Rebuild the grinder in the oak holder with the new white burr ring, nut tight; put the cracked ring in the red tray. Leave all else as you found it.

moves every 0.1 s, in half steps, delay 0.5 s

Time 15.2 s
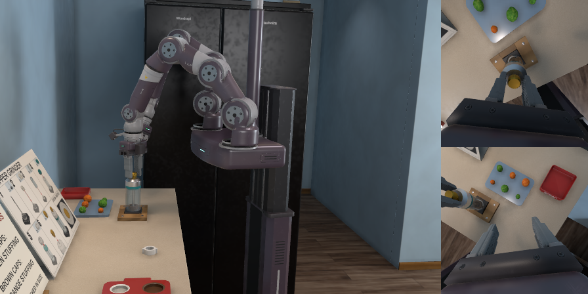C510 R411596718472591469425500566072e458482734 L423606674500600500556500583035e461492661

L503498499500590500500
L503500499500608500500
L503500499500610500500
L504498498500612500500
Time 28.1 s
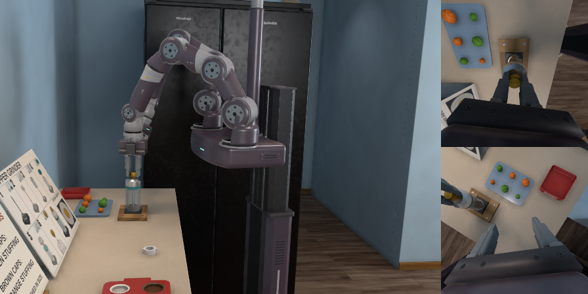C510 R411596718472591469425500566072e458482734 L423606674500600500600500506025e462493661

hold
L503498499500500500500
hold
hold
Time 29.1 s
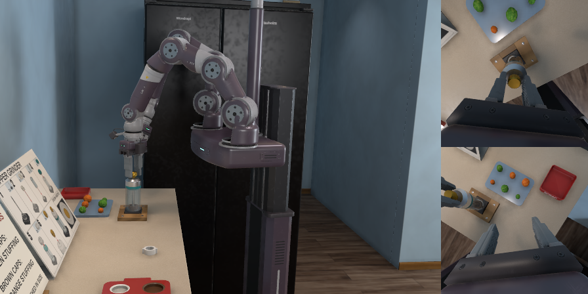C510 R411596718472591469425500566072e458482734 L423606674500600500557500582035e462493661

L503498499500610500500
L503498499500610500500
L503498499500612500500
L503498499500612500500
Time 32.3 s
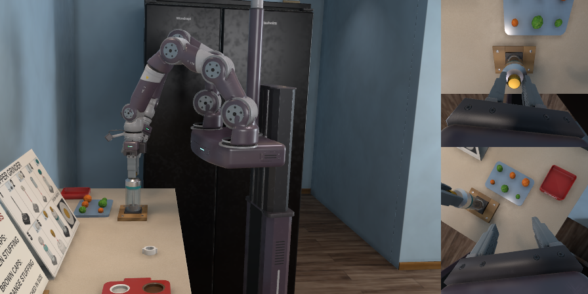C510 R411596718472591469425500566072e458482734 L423606674500600500504500600035e462493661

L503498499500388500500
L503498499500390500500
L503498499500390500500
L503498499500390500500
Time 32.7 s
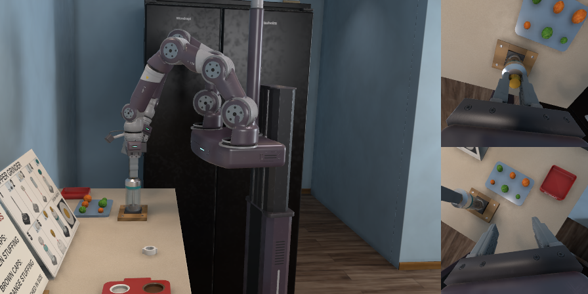C510 R411596718472591469425500566072e458482734 L423606674500600501462499593024e462493661

L503498499500388500500
L503498499500390500500
L503498499500390500500
L503498499500388500500
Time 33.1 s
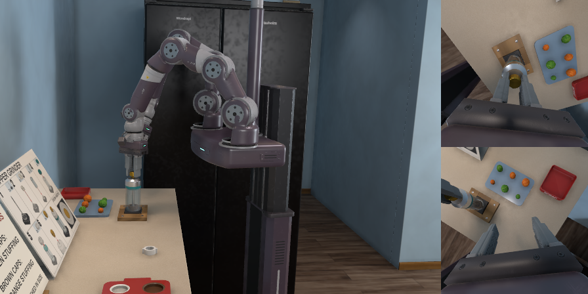C510 R411596718472591469425500566072e458482734 L423606674499600500407499536024e462493661

L503498499500388500500
L503498499500388500500
L503498499500390500500
L503498499500390500500
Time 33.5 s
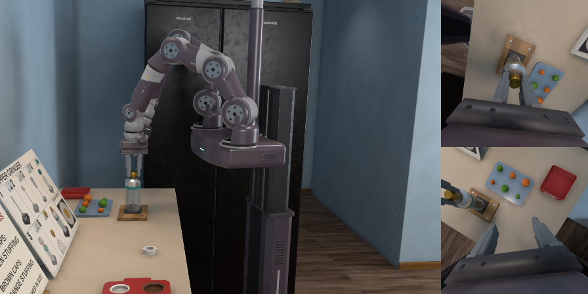C510 R411596718472591469425500566072e458482734 L423606674499600500415499447024e462493661

L503498499500390500500
L503498499500390500500
L503498499500390500500
L503498499500388500500
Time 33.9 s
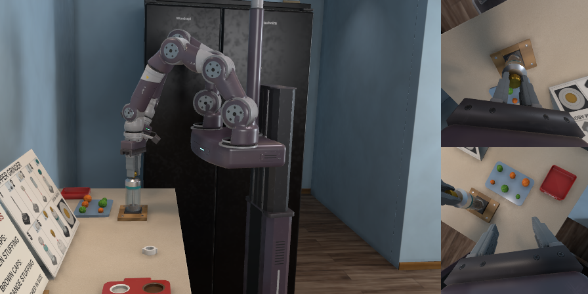C510 R411596718472591469425500566072e458482734 L423606674500600499471499404024e462493661

L503498499500388500500
L503498499500388500500
L503498499500390500500
L503498499500388500500
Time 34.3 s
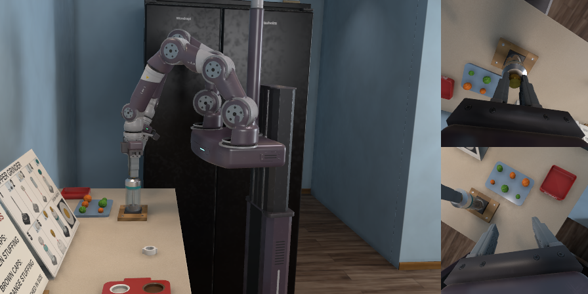C510 R411596718472591469425500566072e458482734 L423606674500600500558500418024e462493661

L503498499500388500500
L503498499499388502500
L503498499499390502500
L503498499500396500510
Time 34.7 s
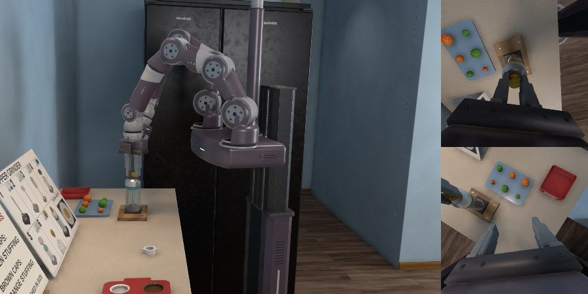C510 R411596718472591469425500566072e458482734 L423606674500600500597500476024e462493661

L503498499500434500500
hold
hold
hold
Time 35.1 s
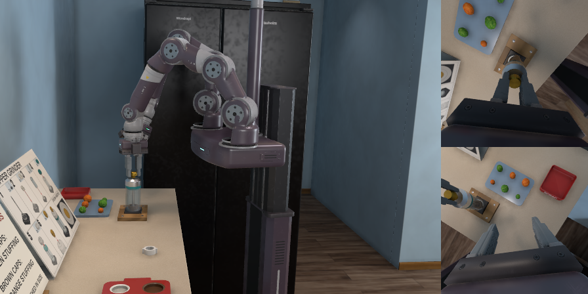C510 R411596718472591469425500566072e458482734 L423606674500600500578500563024e462493660

hold
L503498499500544500500
L503498499500590500500
L503498499500610500500
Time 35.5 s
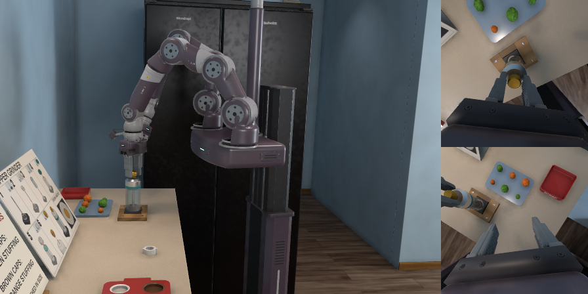C510 R411596719472591469425500566072e458482734 L423606674500600500556499583034e462493660

L504500498500610500500
L504498498500610500500
L503498499500610500500
L503498499500610500500
L503498499500610500500
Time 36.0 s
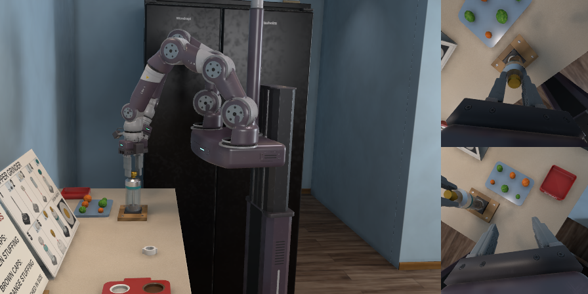C510 R411596718472591469425500566072e458482734 L423606674500600500585500552034e462493661

L503498499500612500500
L503498499500612500500
L501498498501610498500
L501498498501610498500
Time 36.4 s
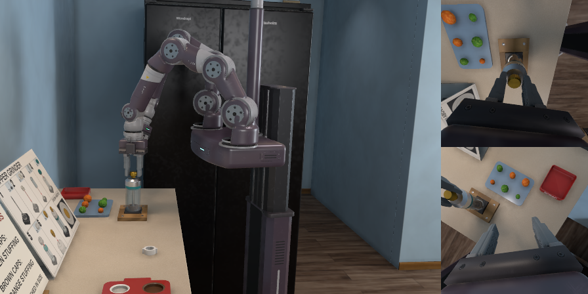C510 R411596718472591469425500566072e458482734 L423606674500600499599500484034e463493661

L504500498500610500500
L504500498500612500500
L503498499500612500500
L503498499500610500500
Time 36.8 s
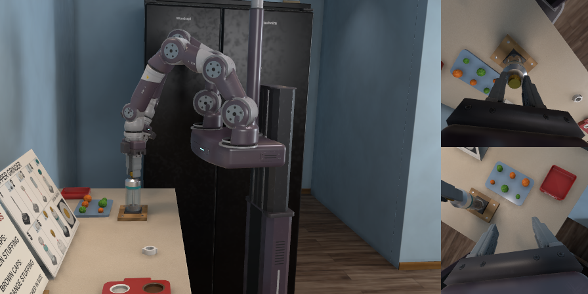C510 R411596719472591469425500566072e458482734 L423606674500600499556500417034e463493661

L503498499500610500500
L503498499500610500500
L501498498500610500500
L503498499500610500500
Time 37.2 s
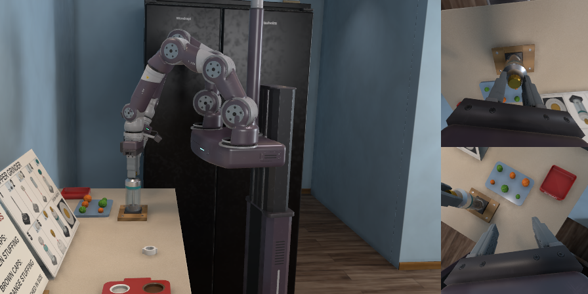C510 R411596718472591469425500566072e458482734 L423606674500600500478500403034e463493661

L503498499500610500500
L503498499500610500500
L503498499502610501500
L503498499502610501500
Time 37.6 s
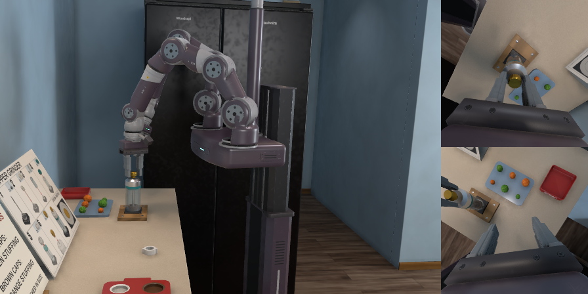C510 R411596719472591469425500566072e458482734 L423606674500600500414500450034e463493661

L504498498500610500500
L504498498500610500500
L503498499500610500500
L503498499500604500500
